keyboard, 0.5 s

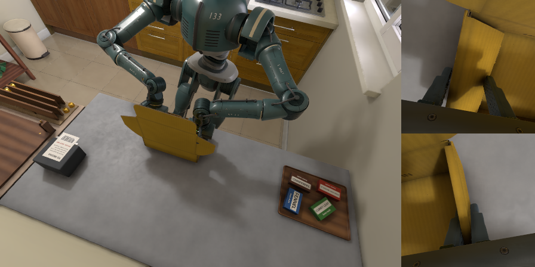R -163 725 503, -14 92 -37, -95 -2 30, 9. L 50 716 436, 1 100 -5, -95 3 30, 50. Base. Camera 762, 7 83 56, 100 -8 0

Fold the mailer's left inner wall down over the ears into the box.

R> x2 L> d12 f10 s7 k19 e3 l5 x1
